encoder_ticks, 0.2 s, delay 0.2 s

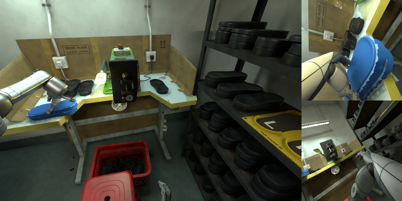R joints -22 12 -50 117 81 33 -27, 399 25 625, 70 68 -22, 70 -60 39, 104, tips 6 -39 115, 25 142 112, 7 143 112, -12 143 108. L joints 73 54 -67 38 -137 58 -162, 818 589 808, -12 57 -81, -96 -29 -5, 96, tips 9 8 134, 25 -104 135, 7 -104 135, -11 -43 72. Torso joints 559. Base. Head 0 32. Camera 143 2 1279, 84 0 -54, 0 -100 0
1800,2187,1477,3382,2973,2428,1739,104,6,-39,115,25,142,112,7,143,112,-12,143,108,2879,2661,1281,2479,491,2709,209,96,9,8,134,25,-104,135,7,-104,135,-11,-43,72,559,0,0,2048,2048,2414

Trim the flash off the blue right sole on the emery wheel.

1800,2187,1477,3381,2973,2428,1739,104,6,-39,114,25,143,112,7,142,113,-11,143,108,2879,2661,1281,2479,491,2709,209,40,11,-34,135,24,-85,137,7,-86,135,-11,-43,69,559,0,0,2048,2048,2414
